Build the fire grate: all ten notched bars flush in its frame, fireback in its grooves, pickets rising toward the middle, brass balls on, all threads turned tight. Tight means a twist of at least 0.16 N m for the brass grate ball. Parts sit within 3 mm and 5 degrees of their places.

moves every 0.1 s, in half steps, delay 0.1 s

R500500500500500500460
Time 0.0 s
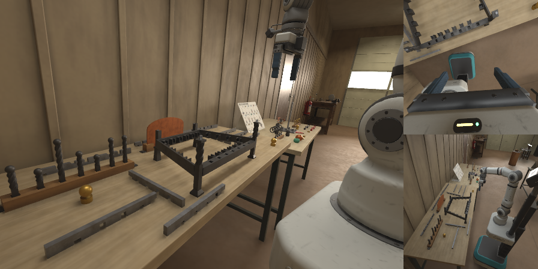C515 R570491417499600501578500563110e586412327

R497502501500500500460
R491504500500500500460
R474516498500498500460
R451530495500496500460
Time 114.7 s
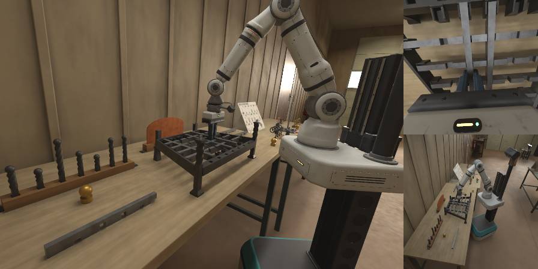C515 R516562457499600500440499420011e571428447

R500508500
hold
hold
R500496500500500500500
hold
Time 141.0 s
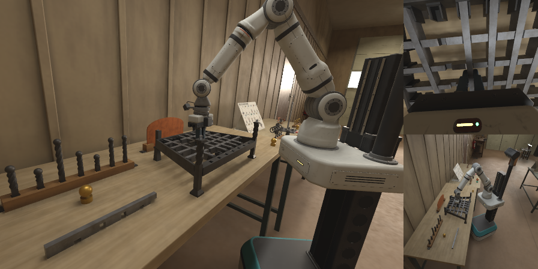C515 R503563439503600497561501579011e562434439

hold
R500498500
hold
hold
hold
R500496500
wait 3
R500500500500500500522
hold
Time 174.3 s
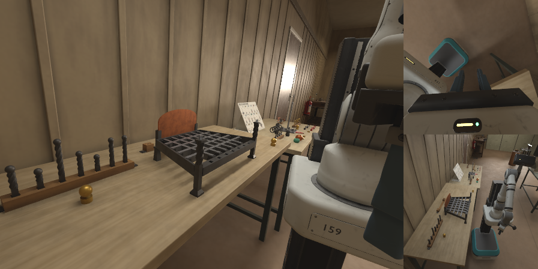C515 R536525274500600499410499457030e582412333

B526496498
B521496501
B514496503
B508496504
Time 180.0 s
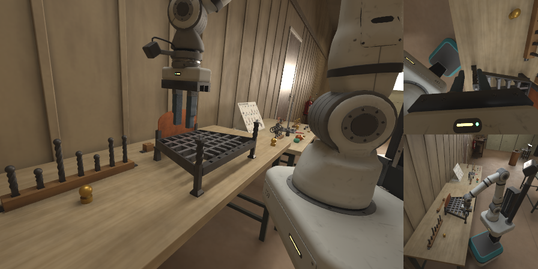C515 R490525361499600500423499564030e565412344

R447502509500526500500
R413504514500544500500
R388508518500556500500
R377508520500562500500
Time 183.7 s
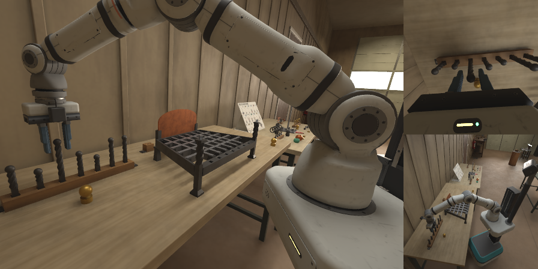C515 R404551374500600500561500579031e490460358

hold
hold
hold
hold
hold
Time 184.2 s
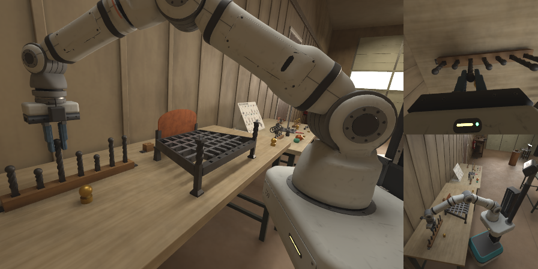C515 R403551374500600500561500579018e490460358

R502498501
R502490501
R503472500
R503448500
R506420502
R515400506
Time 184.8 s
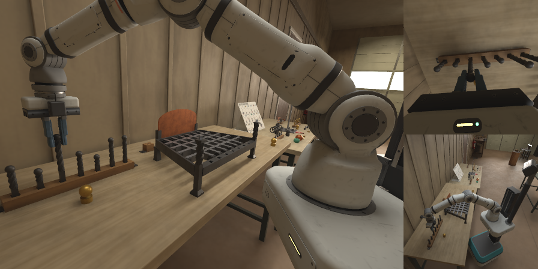C515 R404544374500600500561500579018e492456358

R529392511
R546396515
R567420523
R588450531
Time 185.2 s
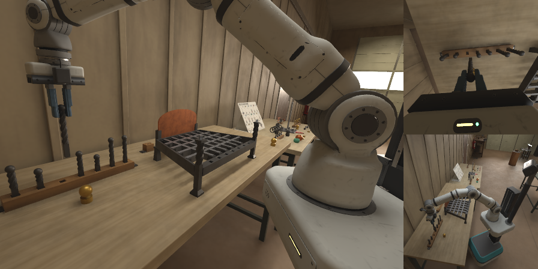C515 R411522377500600500561500579018e503443358

R605476539
R615492543
R621500545
R622500543
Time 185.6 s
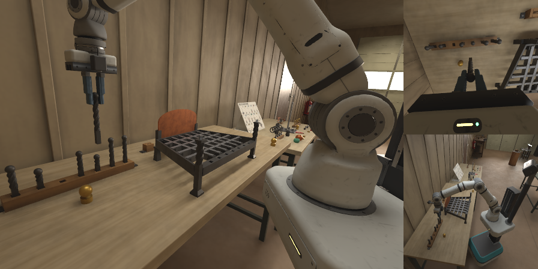C515 R433518385499600500561500579018e521429359

R622498543
R620500542
R619500544
R621500545
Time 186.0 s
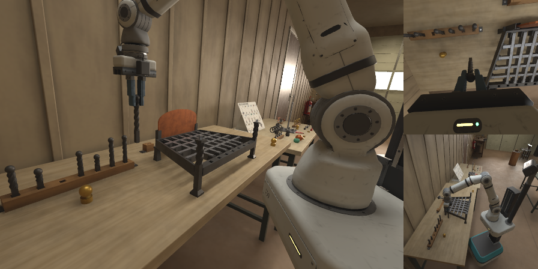C515 R459519394499600500561500579018e538420359

R621500545
R621500545
R619500544
R619500544
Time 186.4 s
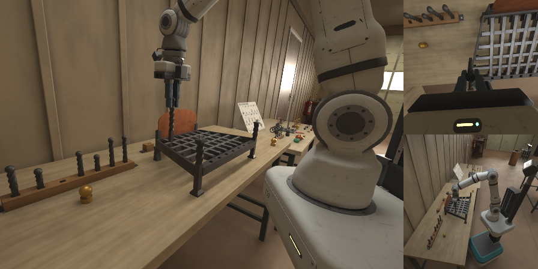C515 R484519404499600500561500579018e554415357

R619500544
R618500545498500499500
R618500545
R618502545
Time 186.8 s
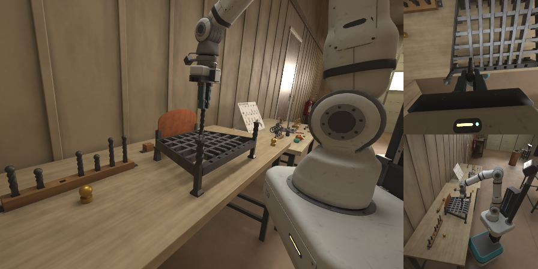C515 R509520413499600499561501579018e565413353

R610508542
R595518536
R565530527
R537534517
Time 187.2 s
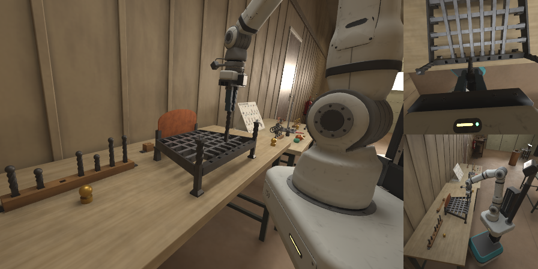C515 R531522421499600499561501579018e569413353

R516526509
R505514504
hold
hold
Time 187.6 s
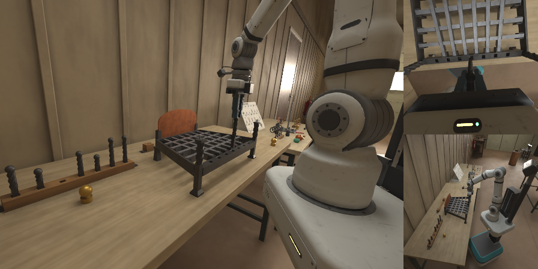C515 R535528422500600500561500579018e568413355

hold
R502500501
R502502504
R502506504
R500508503
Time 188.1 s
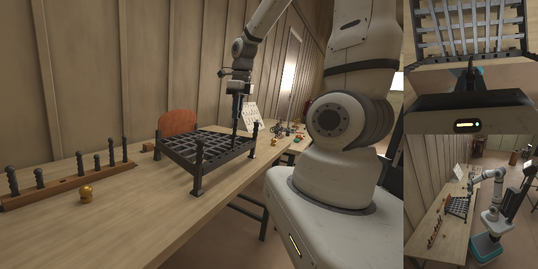C515 R535528423500600500561500579018e567413356

R500510500
R500510500502498501500
R500510500
R500510500500500500500
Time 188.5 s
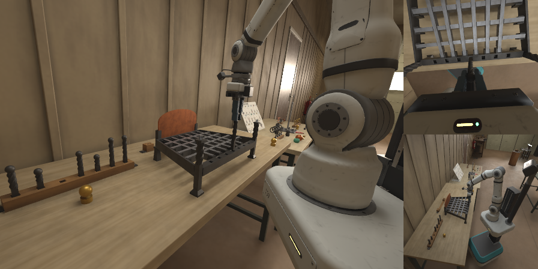C515 R535530423499600500560500580018e567413358

R500510500
R500512500
R500510500
R500510500
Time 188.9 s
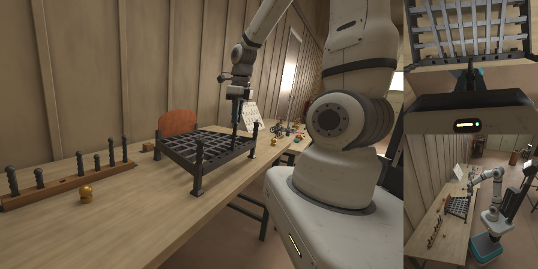C515 R535533423500600500560500580018e566414359

R500510500
R501510498
R501510498
R500510500
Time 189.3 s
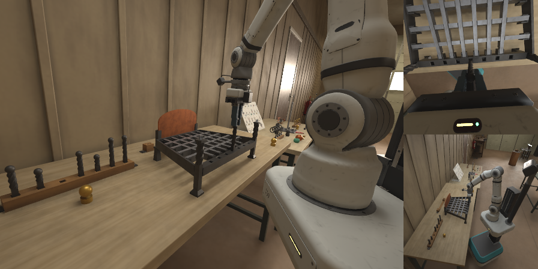C515 R535535423500600500560500580018e565414361

R500506500
R500502500
hold
hold
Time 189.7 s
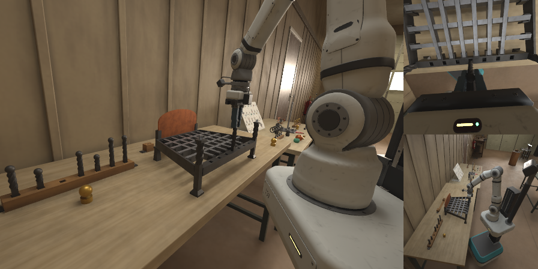C515 R535536423500600500560500580018e565414361

R500498500
hold
hold
hold
R500500500500500500514
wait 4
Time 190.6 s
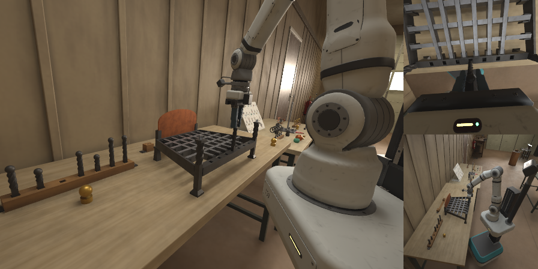C515 R535536423500600500560500580031e565414361

hold
hold
R500494500
R500482500500500500504
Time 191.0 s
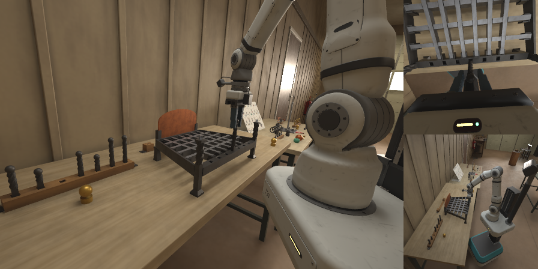C515 R535536423500600500560500580032e565414361

R497454500
R490434500
R466434495
R437452494
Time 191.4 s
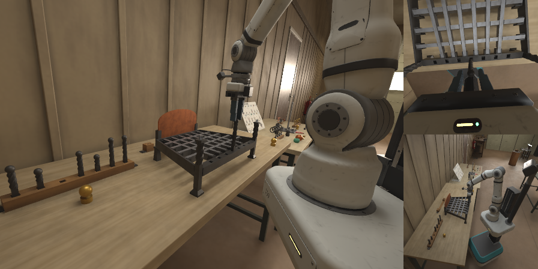C515 R533526423499600500560500580036e568413355

R406482494
R385508492
R377524490
R375528489
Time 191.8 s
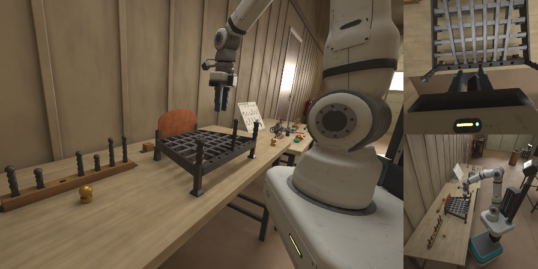C515 R513523421500600500560500580036e559415360

R375530489
R375530489
R377530490
R377530490
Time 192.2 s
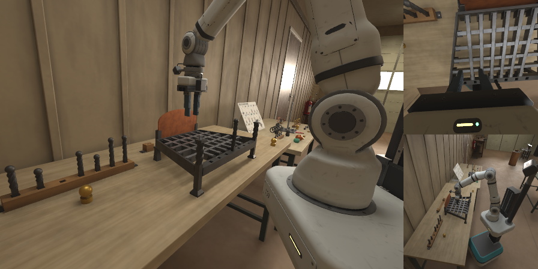C515 R487529418500600500560500580036e543420368

R374530491
R374530491
R375530489500500500500
R377530490
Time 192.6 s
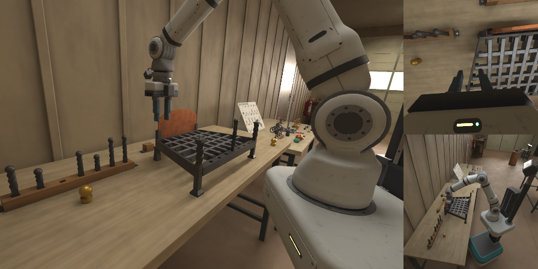C515 R460535416500600500560500580036e525430373

R381534491
R393542492
R426558494
R460572498
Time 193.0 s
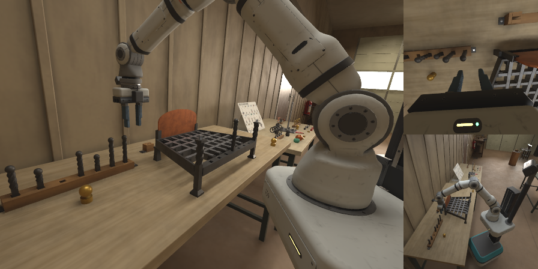C515 R437543414501600500560500580036e509444376

R484568501
R496556502
R502536501
R502518501502500501464
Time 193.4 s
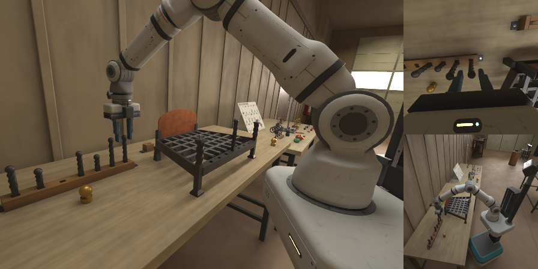C515 R434556414501600500560500580036e504449378

hold
hold
hold
hold
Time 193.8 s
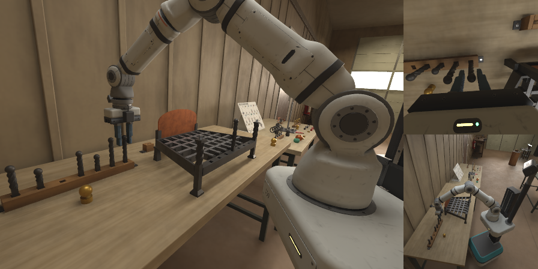C515 R434557414500600500560500580019e504450378

hold
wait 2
R500496500
R500490500
R500470500
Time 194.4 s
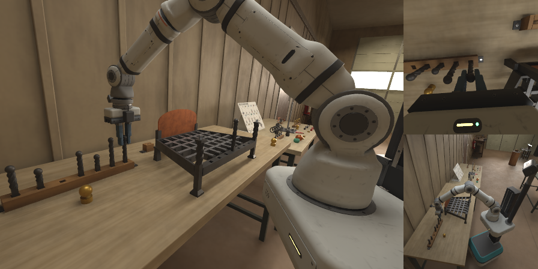C515 R434557414500600500560500580018e504449378

R504450501
R516428499
R533418499
R563422498
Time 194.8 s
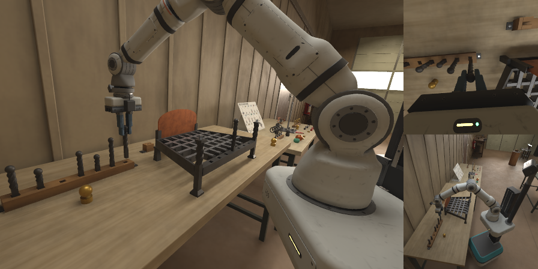C515 R437543414500600500560500580018e510442375

R592434499
R609444499497500500500
R616450500
R622460499
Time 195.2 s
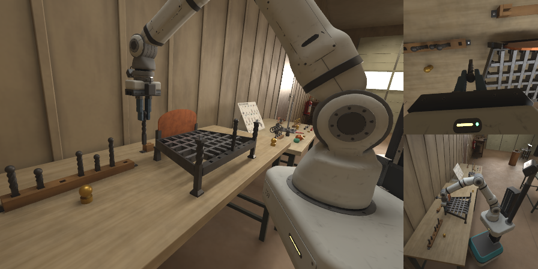C515 R458531414499600499560501580018e528428371

R624470495
R626482497
R627490498
R629494499
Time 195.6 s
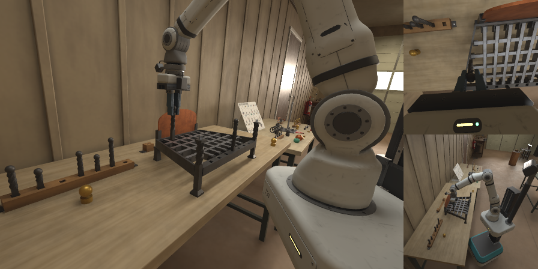C515 R484527413499600499560501580018e546418364

R630496497498500499500
R630496497
R627498498
R616506500
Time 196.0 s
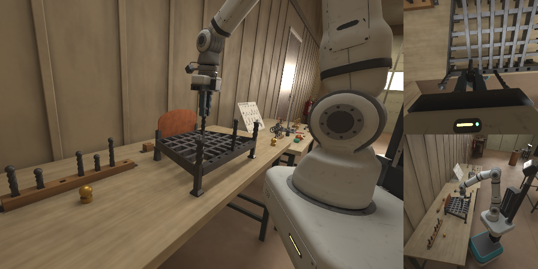C515 R511526413499600499560502580018e562414356

R602518499
R570530499498500499500
R540536499
R516528502
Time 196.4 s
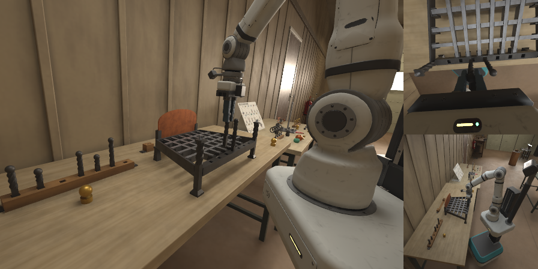C515 R527532413499600498560502580018e566413354

R504516501
hold
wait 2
R500500500
R500504500
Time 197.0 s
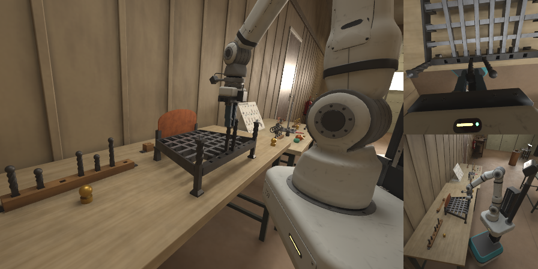C515 R527534413499600498560502580018e566413356

R500508500
R498510499502500501500
R498510499
R501510498
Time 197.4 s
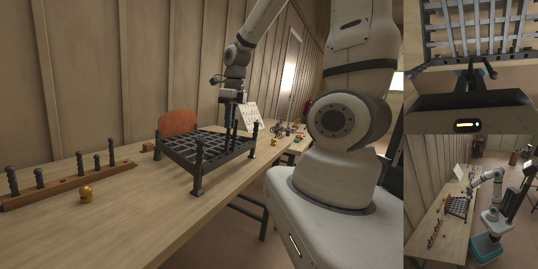C515 R527536413499600499560502580018e565413357

R500512500
R500512500
R500510500
R500510500
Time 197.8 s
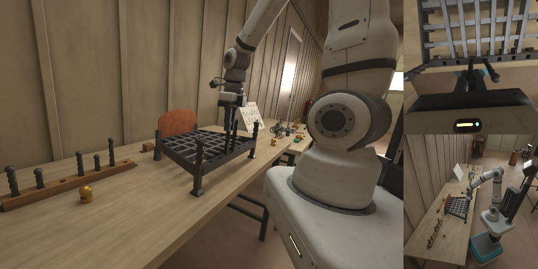C515 R527538413499600499560501580018e564414358

R500510500
R500510500
R500510500
R500510500
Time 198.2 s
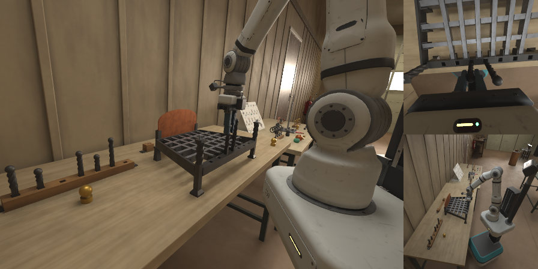C515 R527541413499600499560501580018e562414360

R500510500
R500510500
R501508498
hold
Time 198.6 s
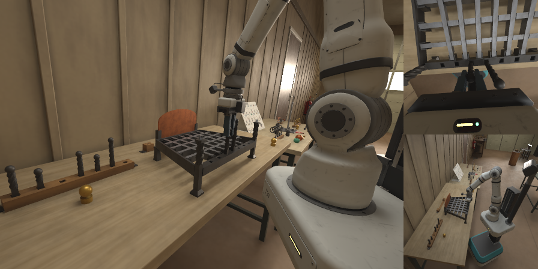C515 R527543413499600499560501580018e562414361

hold
R500504500
R500500500500500500500
hold
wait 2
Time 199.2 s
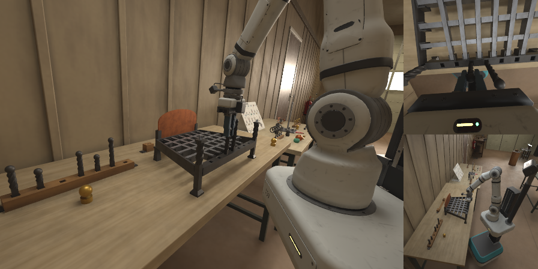C515 R527543413498600499560501580018e562414361

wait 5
R500500500500500500514
hold
hold
hold
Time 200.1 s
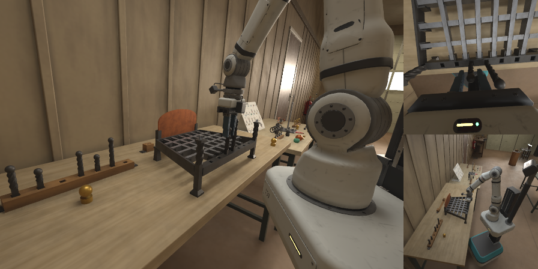C515 R527543413498600499560501580032e562414361

R500498500
R500494500
R500478500498500499504
R500450500
R493428500
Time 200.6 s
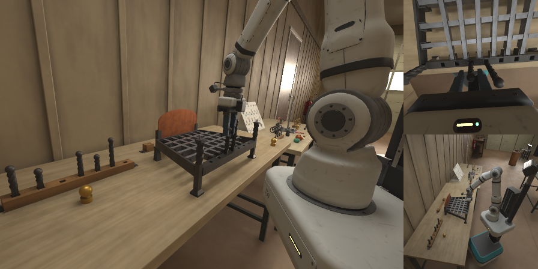C515 R527540413499600499560502580036e564414358

R477422498
R451440497
R417476495
R391506493500500500500
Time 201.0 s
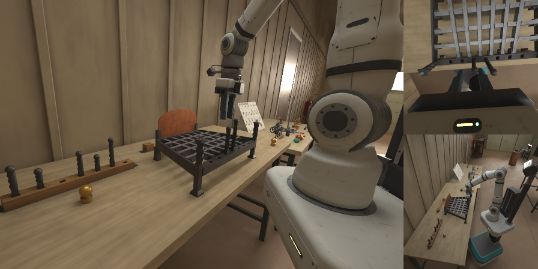C515 R520526412499600499560502580036e565413353

R380522492
R377528490500500500500
R375528489
R374530491
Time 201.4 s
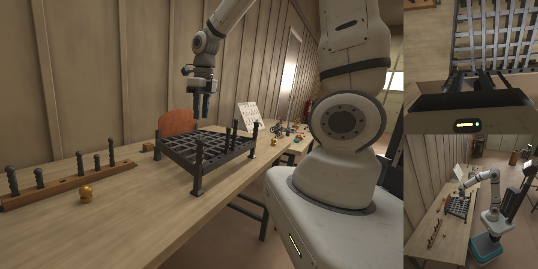C515 R495530410500600499560501580036e550417362

R374530491502500501500
R374528491
R374528491
R374530491
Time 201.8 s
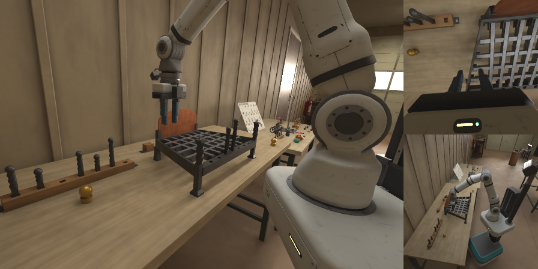C515 R468535408500600500560500580036e531425368

R374530491
R375530489
R378530491
R390536492
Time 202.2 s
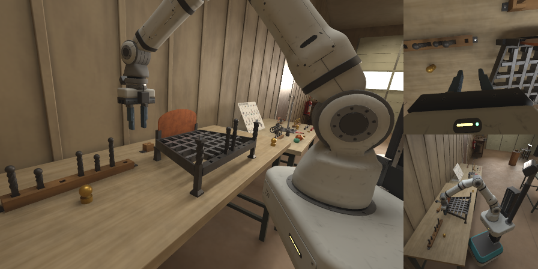C515 R442541405500600500560500580036e513438371

R415548495502500501500
R445556495
R474556499
R493548500
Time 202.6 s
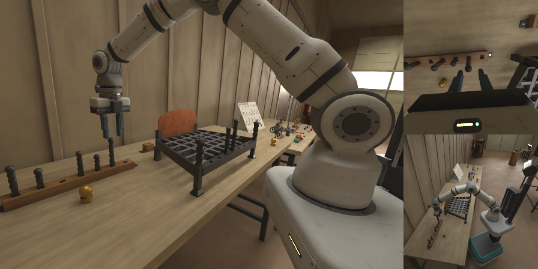C515 R426551404501600500560500580036e502450372

R500530503
R502514501500500500464
hold
hold
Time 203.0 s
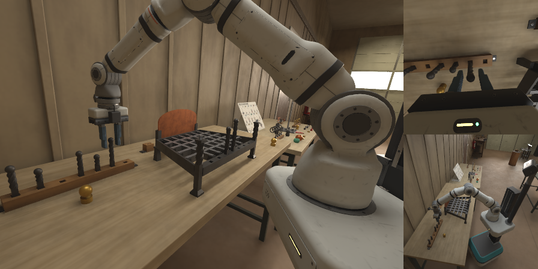C515 R426557404500600500560500580036e500452373

R500500500
hold
hold
hold
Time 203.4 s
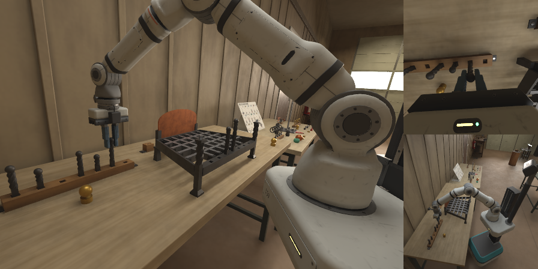C515 R426557404500600500560500580017e500452373

hold
R500496500
R500488500
R500466500
R504442501
R519422504
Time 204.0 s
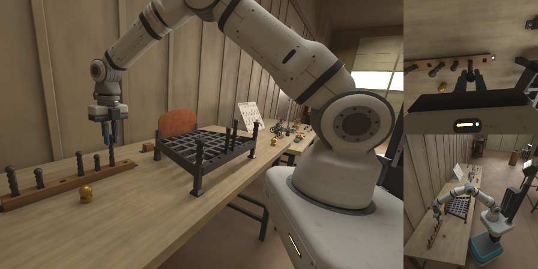C515 R426551404500600500560500580017e502449372

R539414511
R570422519
R596436524
R610446525
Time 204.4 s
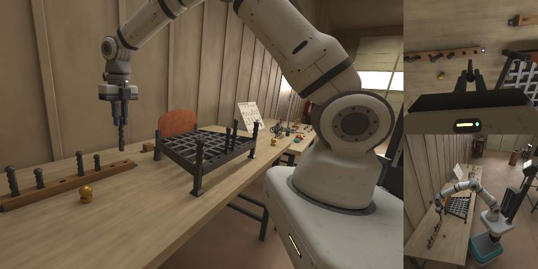C515 R440535408500600500560500580017e515436371

R613446527
R615448528
R615448528
R616448527
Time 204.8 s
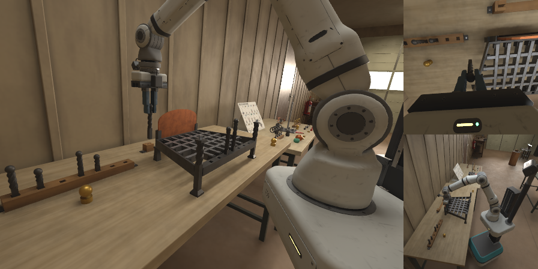C515 R464524414500600500560500580017e534424368

R616448527
R615448528
R614448530
R615448528
